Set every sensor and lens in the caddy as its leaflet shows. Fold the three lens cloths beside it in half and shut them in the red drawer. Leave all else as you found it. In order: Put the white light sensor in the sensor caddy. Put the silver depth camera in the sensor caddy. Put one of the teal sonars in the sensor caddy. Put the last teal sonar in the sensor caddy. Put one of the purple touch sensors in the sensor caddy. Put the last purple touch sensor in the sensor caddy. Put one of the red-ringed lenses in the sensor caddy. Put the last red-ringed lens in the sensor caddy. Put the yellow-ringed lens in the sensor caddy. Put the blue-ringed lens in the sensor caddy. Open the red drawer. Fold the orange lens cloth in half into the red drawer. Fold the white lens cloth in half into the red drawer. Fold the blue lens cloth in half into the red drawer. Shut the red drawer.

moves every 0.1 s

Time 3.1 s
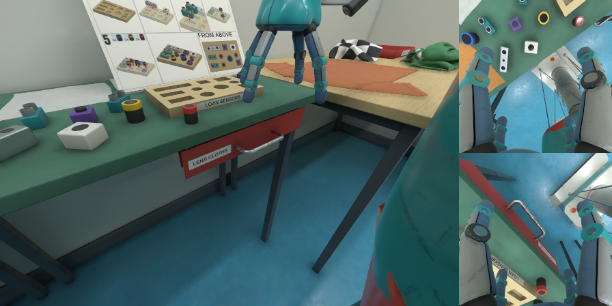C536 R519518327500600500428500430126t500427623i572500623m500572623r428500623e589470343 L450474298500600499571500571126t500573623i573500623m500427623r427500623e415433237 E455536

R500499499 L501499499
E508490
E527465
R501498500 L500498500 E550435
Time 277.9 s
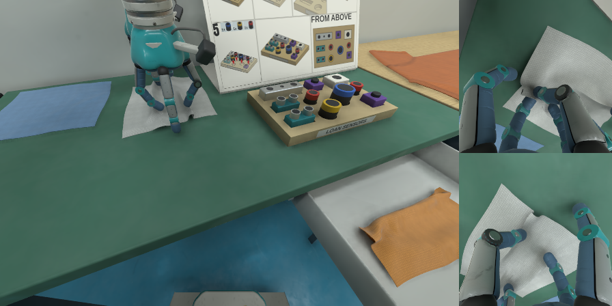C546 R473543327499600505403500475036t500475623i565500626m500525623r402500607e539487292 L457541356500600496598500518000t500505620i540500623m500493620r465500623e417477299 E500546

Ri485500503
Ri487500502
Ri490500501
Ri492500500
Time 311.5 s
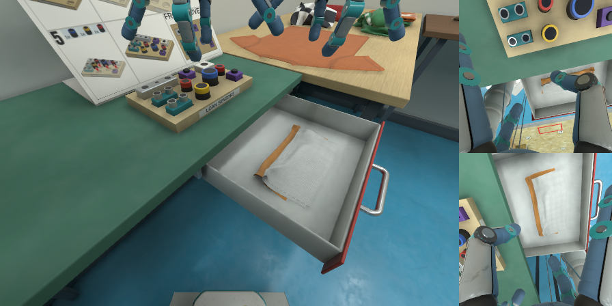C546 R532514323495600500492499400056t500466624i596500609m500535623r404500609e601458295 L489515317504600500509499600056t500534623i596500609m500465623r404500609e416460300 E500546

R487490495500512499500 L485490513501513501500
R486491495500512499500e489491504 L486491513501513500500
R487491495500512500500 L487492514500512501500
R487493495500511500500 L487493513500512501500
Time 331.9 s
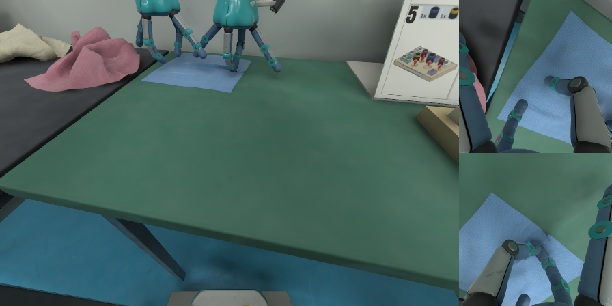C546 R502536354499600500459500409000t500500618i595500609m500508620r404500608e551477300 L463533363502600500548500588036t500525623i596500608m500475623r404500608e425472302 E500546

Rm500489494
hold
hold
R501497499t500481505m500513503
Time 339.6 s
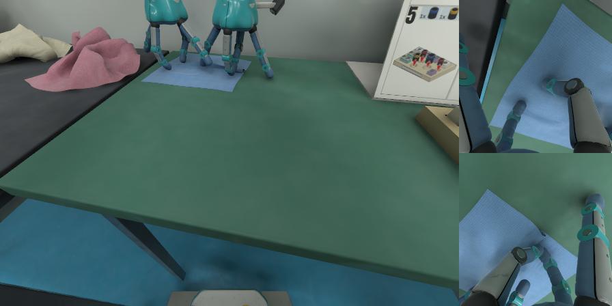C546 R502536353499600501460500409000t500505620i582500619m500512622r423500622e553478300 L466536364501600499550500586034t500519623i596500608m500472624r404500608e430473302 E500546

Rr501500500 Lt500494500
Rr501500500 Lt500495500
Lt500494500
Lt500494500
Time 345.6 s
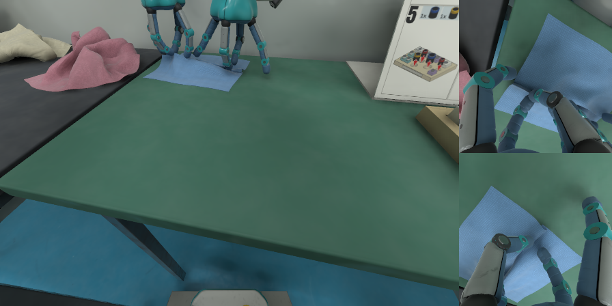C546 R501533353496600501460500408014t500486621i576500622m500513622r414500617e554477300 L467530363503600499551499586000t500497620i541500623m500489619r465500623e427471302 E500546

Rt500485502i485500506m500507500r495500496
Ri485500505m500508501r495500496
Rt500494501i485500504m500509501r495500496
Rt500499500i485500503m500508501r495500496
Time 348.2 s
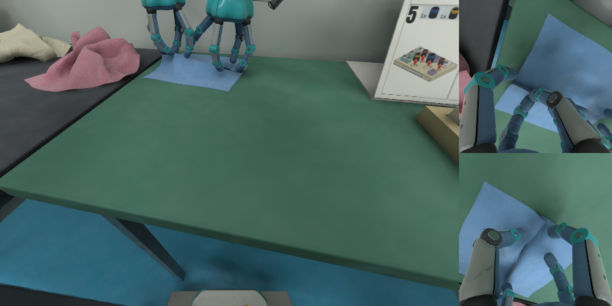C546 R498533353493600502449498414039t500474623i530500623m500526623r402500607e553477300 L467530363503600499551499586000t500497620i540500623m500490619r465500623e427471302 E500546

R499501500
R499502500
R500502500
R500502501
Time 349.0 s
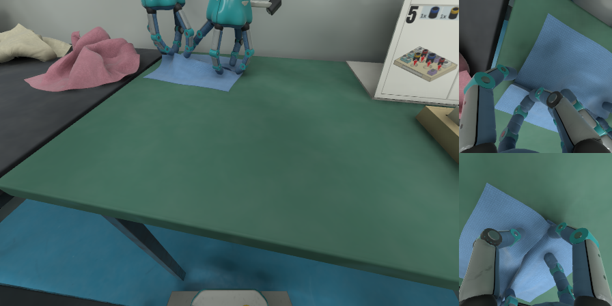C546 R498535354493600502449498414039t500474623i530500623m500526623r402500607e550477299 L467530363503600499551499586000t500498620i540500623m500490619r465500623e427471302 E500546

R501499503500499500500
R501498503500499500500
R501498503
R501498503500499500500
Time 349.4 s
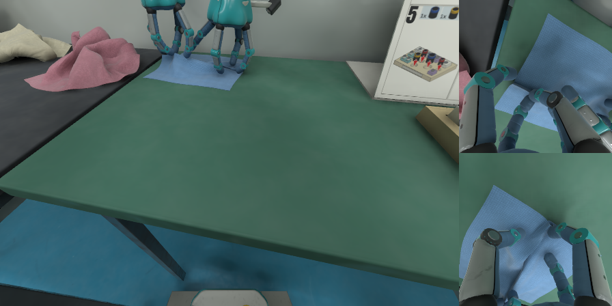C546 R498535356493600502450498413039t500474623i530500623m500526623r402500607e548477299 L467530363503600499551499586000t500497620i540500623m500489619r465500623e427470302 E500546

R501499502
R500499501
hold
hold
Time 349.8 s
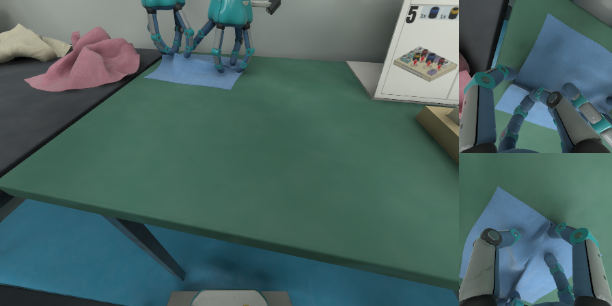C546 R499535357493600501451498413039t500474623i530500623m500526623r402500607e546476299 L467530363503600499551499586000t500498620i540500623m500490619r465500623e427471302 E500546

hold
R501499500500499499500
R501499500500499497500
R500500500500499496500
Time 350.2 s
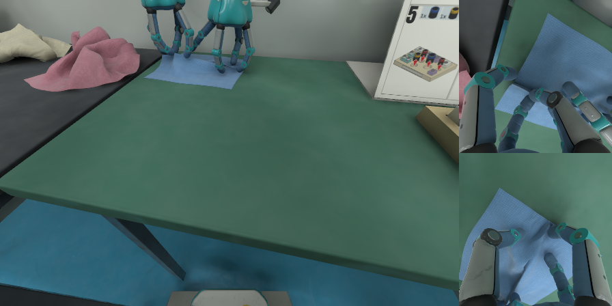C546 R499535357496600501452499412039t500474623i530500623m500526623r402500607e544476298 L467530363503600499551499586000t500497620i540500623m500490619r465500623e427471302 E500546

R499500499499499495500
R500499499
R500499499500500498500
hold
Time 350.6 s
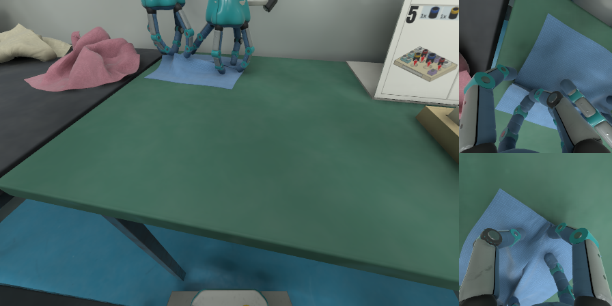C546 R499536357500600500452500412039t500474623i529500623m500526623r402500607e536474295 L467530363503600499551499586000t500498620i540500623m500490619r465500623e427471302 E500546

hold
hold
hold
Rt500482500m500509500
Rt500481501
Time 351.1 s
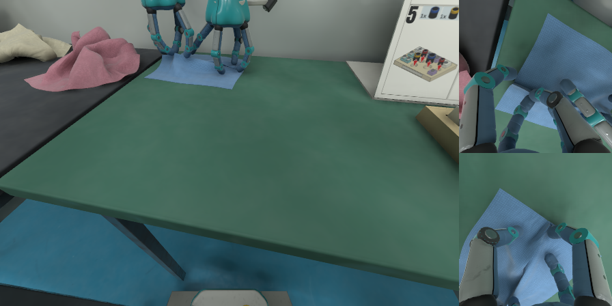C546 R499536357500600500452500412052t500464624i529500623m500530623r402500607e536474295 L467530363503600499551499586000t500498620i540500623m500490619r465500623e428471302 E500546

Rt500481500m500509500
Rt500488499m500509500
hold
hold
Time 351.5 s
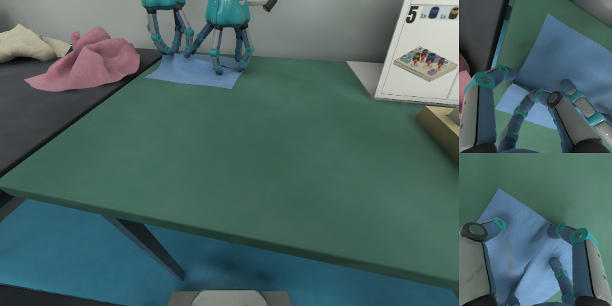C546 R499536357500600500452500412074t500449623i529500623m500537623r402500607e536474295 L467530363503600499551499586000t500497620i540500623m500490619r465500623e427471302 E500546

hold
hold
Rm500501500
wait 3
R500499499501500502500
R500499498501500504500
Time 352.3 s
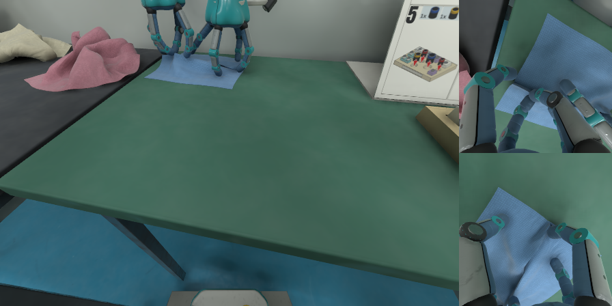C546 R499536357499600501452500412078t500448623i530500623m500539623r402500607e539474296 L467530363503600499551499586000t500497620i540500623m500490619r465500623e428471302 E500546

R501499497500502505500
R500499495500503504500
R498499493500503503500
R498499493500504502500
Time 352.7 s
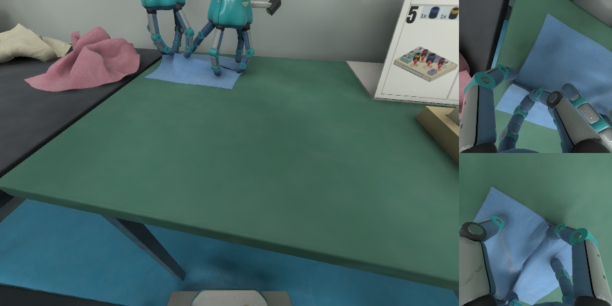C546 R499535356494600502450498413078t500448623i528500622m500540623r402500607e548477299 L467530363503600499551499586000t500498620i540500623m500490619r465500623e428471302 E500546

R498500494500504501500
R499500494500504500500
R499500493500504500500
R498499493499504500500
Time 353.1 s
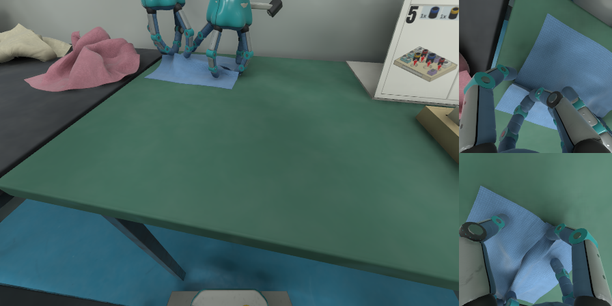C546 R498535354493600502445498417078t500448623i527500622m500540623r402500607e551478299 L467530363503600499551499586000t500498620i540500623m500490619r465500623e427471302 E500546

R498499494499503500500
R498499495500503500500
R499499496
R500499497500502501500
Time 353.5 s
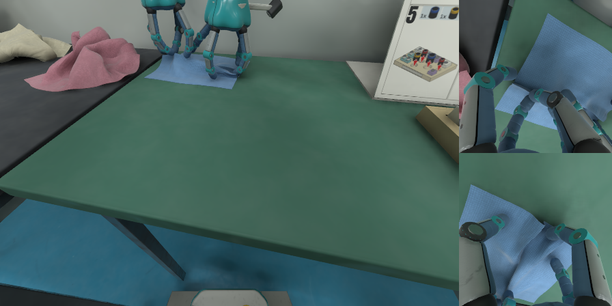C546 R497535352494600502441498419078t500448623i528500622m500540623r402500607e552479300 L467530363503600499551499586000t500497620i540500623m500490619r465500623e427471302 E500546

hold
hold
hold
hold
R500499499500499500500
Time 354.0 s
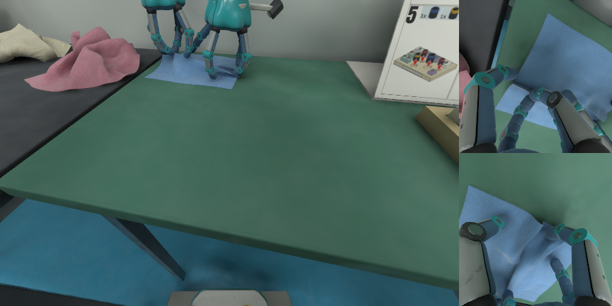C546 R497535352493600502441497420078t500448623i527500622m500540623r402500607e553479300 L467530363503600499551499586000t500498621i540500623m500490619r465500623e427471302 E500546

R500497500
R500495501500498500500
R501493502500496500500
R501492502500496501500
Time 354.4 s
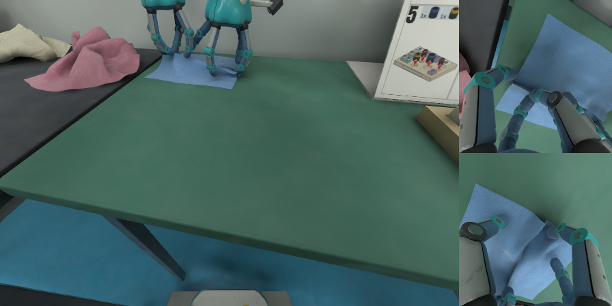C546 R498534352493600501444497417078t500448623i529500623m500540623r402500607e552478300 L467530363503600499551499586000t500497620i540500623m500490619r465500623e427471302 E500546

R501492502499496501500
R501494502
R500496501500498500500
R500497500
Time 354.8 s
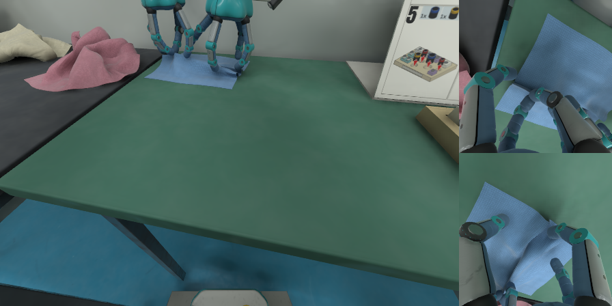C546 R498532353492600500447496415078t500448623i529500623m500540623r402500607e551477300 L467530363503600499551499586000t500498620i540500623m500490619r465500623e428471302 E500546

hold
hold
hold
Rt500518501m500492501
hold
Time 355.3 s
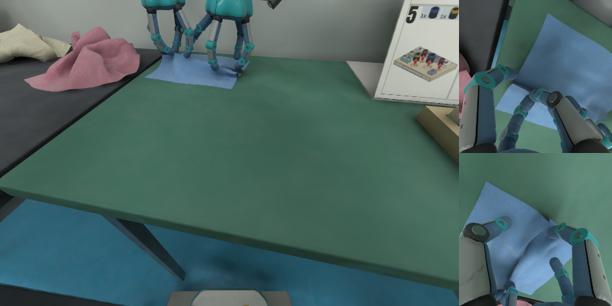C546 R498532353492600500447496415065t500458624i529500623m500536624r402500607e551477300 L467530363503600499551499586000t500497621i540500623m500490619r465500623e427471302 E500546

Rt500517500m500491500
Rt500514499m500490499
hold
hold
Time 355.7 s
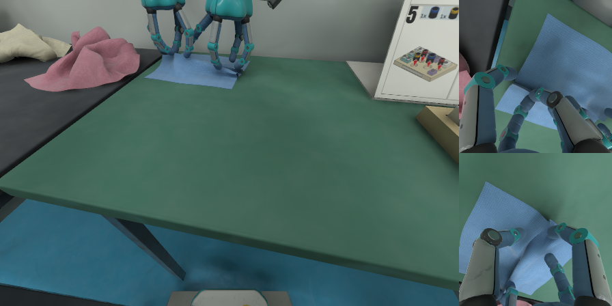C546 R498532353492600500447496415039t500474623i529500623m500526623r402500607e551477300 L467530363503600499551499586000t500498621i540500623m500490619r465500623e427471302 E500546

hold
Rm500499500
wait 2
R500499499
R500500500
R500501500500499500500
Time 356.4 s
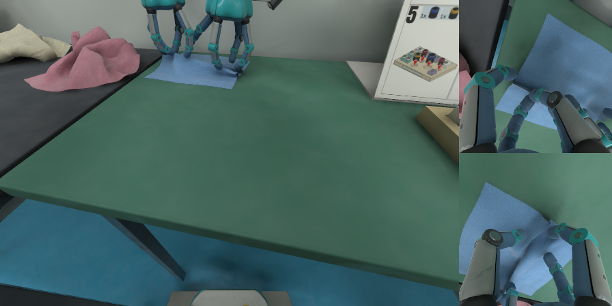C546 R498532353492600500447496415036t500475623i529500623m500525623r402500607e551477300 L467530363503600499551499586000t500497621i540500623m500490619r465500623e427471302 E500546

R500501500
R500502500500499500500
R500502501
R500502500
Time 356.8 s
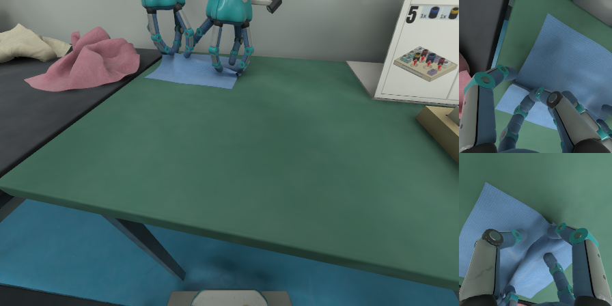C546 R498534354492600499448495414036t500475623i529500623m500525623r402500607e550477299 L467530363503600499551499586000t500498621i540500623m500490619r465500623e427470302 E500546

R500502500
R501503500
R500502499
R500501499
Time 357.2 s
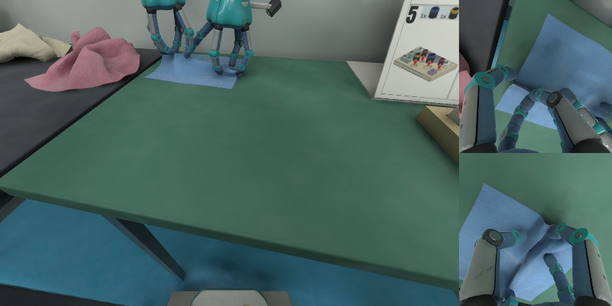C546 R498535354492600500448496414036t500475623i529500623m500525623r402500607e549478299 L467530363503600499551499586000t500498621i540500623m500490619r465500623e427471302 E500546

hold
hold
L500497499500500499500
L501495498
L501491498500501498500
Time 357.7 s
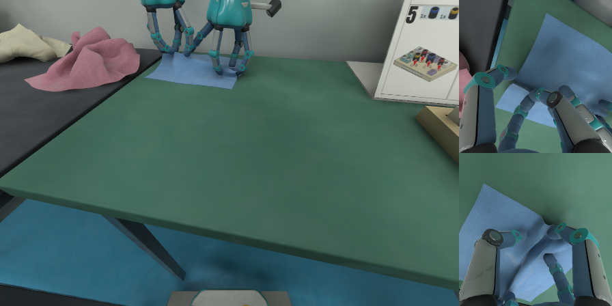C546 R498535354492600499448496414036t500475623i529500623m500525623r402500607e549478299 L467529363505600499551499586000t500498621i540500623m500490619r465500623e427470302 E500546

L502488497499502496500
L502486497499503496500
L502487496499503496500
L503486497499503496500
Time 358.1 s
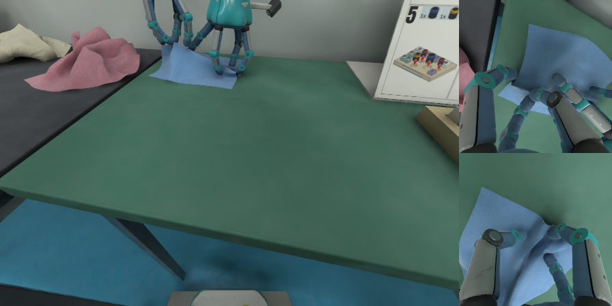C546 R498535354492600499448496414036t500475623i529500623m500525623r402500607e549478299 L468525362510599497554497584000t500498621i540500623m500490619r465500623e424468302 E500546

L503487497499503496500
L504487497500503496500
L504487496500503495500
L505487497499502495500
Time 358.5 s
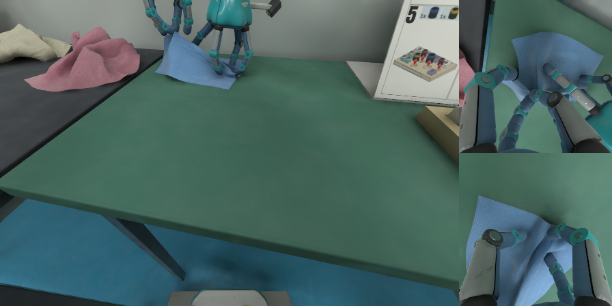C546 R498535354492600499448496414036t500475623i529500623m500525623r402500607e549478299 L470519361517598496558493581000t500497621i540500623m500490619r465500623e422467302 E500546

L505487497499502496500
L506487497499502496500
L505489498499502496500
L504492498
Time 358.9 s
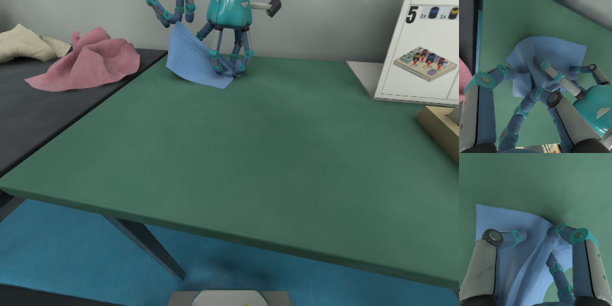C546 R498535354492600499448496414036t500475623i529500623m500525623r402500607e549478299 L472515360523597494560491580000t500498621i540500623m500490619r465500623e422466302 E500546

L503494498500501499500
L501496499
hold
hold
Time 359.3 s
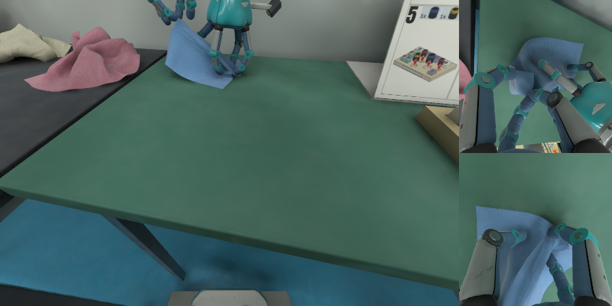C546 R498535354492600499448496414036t500475623i529500623m500525623r402500607e549478299 L473514360523597494560491579000t500498621i540500623m500490619r465500623e422465302 E500546

hold
hold
Rt500509502m500494501
Rt500512500m500491499
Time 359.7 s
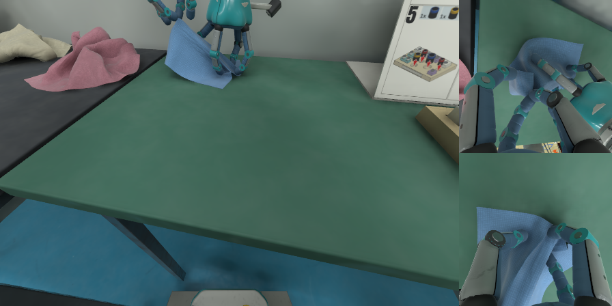C546 R498535354492600500448496414031t500479625i529500623m500523624r402500607e549478299 L473514360523597494560491579000t500498621i540500623m500490619r465500623e422465302 E500546

Rt500514497m500490498
Rt500518494m500489497 L500498499
Rt500517493m500490496
Rt500514493m500490496
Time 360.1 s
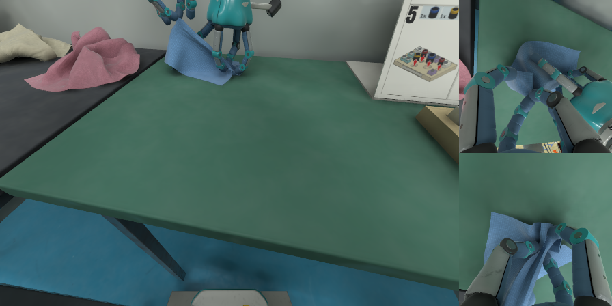C546 R498535354492600500448496414000t500499619i529500623m500511621r402500607e549478299 L473514360523597494560491579000t500498621i540500623m500490619r465500623e422465302 E500546

Rt500508496m500490496
hold
Rm500490496
Rt500506496m500489495
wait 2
Rm500489494
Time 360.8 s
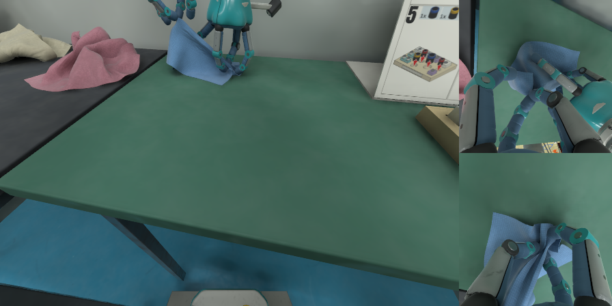C546 R498535354492600500449496414000t500499620i529500623m500511621r402500607e549478299 L473514360523597494560491579000t500498621i540500623m500491619r465500623e422465302 E500546

hold
hold
hold
hold
R500497498
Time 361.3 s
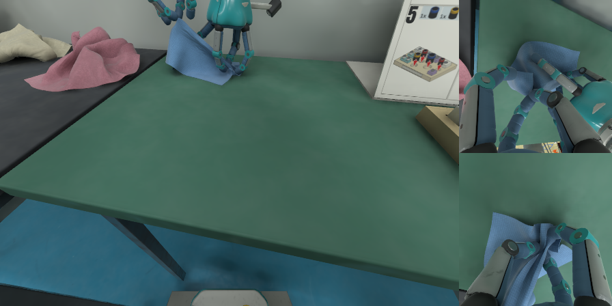C546 R498535354492600500449496414000t500499620i529500623m500511621r402500607e549478299 L473514360523597494560491579000t500498621i540500623m500490619r465500623e422465302 E500546

R501493498501500501500 L500497499
R504487497 L499495499500499501500
R505482496 L498493499500498501500
R506478495500500501500e517491504 L497493498500497502500
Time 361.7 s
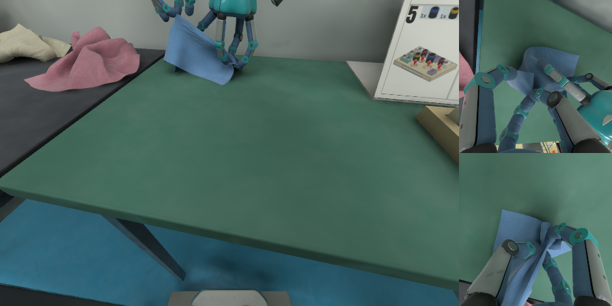C546 R499530353491600500449496414000t500499620i529500623m500511621r402500607e554477300 L472512360522597494558491581000t500498621i540500623m500491619r465500623e421464302 E500546

R505476493501499501500e519489505 L498493497500496503500
R506475492501499501500 L499493495500495504500
R505473491 L500494493500494504500
R504473489501500501500 L499494492500493504500
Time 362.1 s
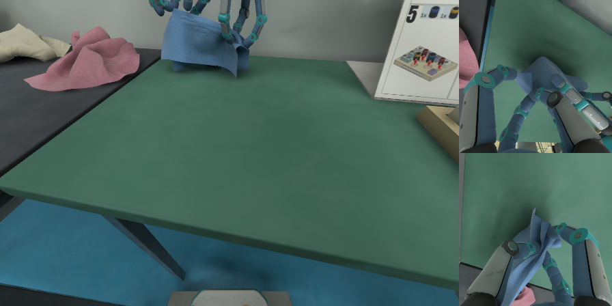C546 R502519350490599502449496414000t500499620i529500623m500511621r402500607e562472302 L472510358517598496552495585000t500498621i540500623m500490619r465500623e420462302 E500546

R505475487501499501500 L499494490500493504500
R506478487 L500493488500494504500
R506479486 L501493487500496503500
R505481484 L503492486
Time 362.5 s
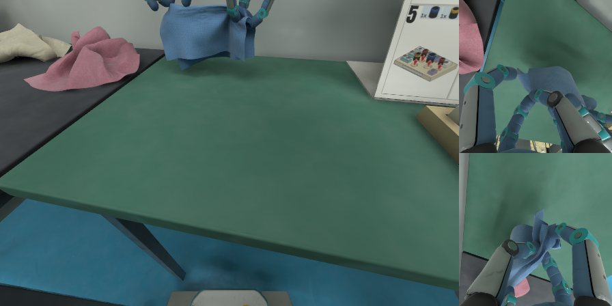C546 R504510344489599503450497413000t500499620i529500623m500511621r402500607e569469303 L472508353512599497546497589000t500498621i540500623m500490619r465500623e417460302 E500546

R507483483 L505492484
R508485482 L507491482
R509486481 L508491480
R509486479 L509490479
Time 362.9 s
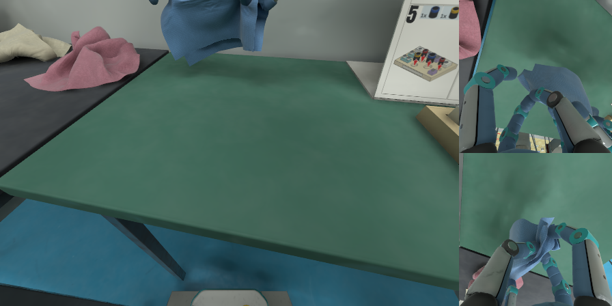C546 R507505338489599503450497413000t500499620i529500623m500511621r402500607e575468303 L475505346512599497546497589000t500498621i540500623m500491618r465500623e414459301 E500546

R510486477 L509489478
R510488476 L510489477
R510490476 L510489476
R510492478 L509490477
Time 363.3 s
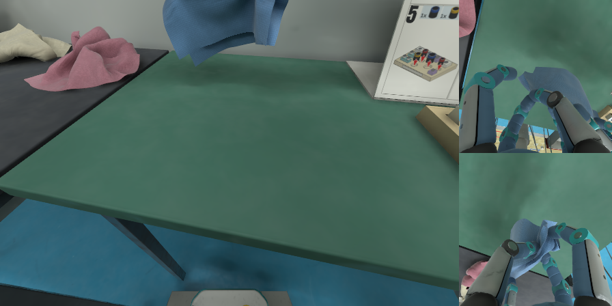C546 R512500327489599503450497413000t500499620i529500623m500511621r402500607e582467302 L479500336512599497546497589000t500498621i540500623m500490619r465500623e412457300 E500546

R509494480 L508491480
R506496485e510495498 L506492485
R504497490e509493498 L504494489
R502497494e505495499 L502497494
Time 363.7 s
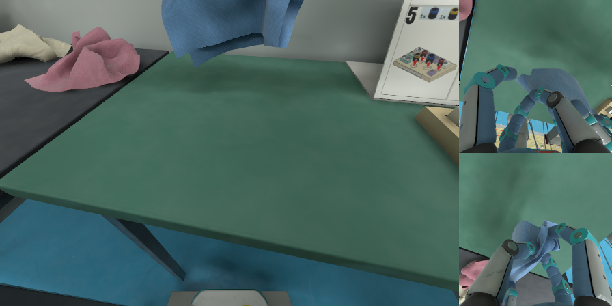C546 R514499321489599503450497413000t500499620i529500623m500511621r402500607e587466301 L482498330512599497546497589000t500498621i540500623m500491618r465500623e411455300 E500546

hold
R500499500500501500500
hold
hold
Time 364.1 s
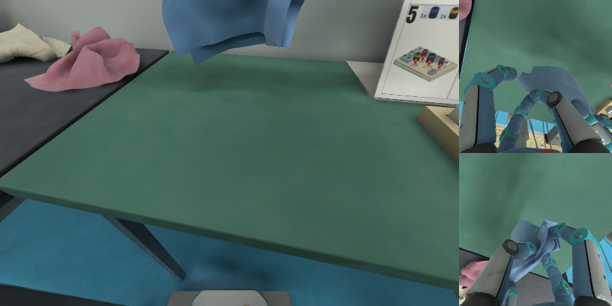C546 R514498321489599503449497414000t500499620i529500623m500511621r402500607e587465301 L482498330512599497546497589000t500498621i540500623m500491618r465500623e411455300 E500546

hold
hold
hold
hold
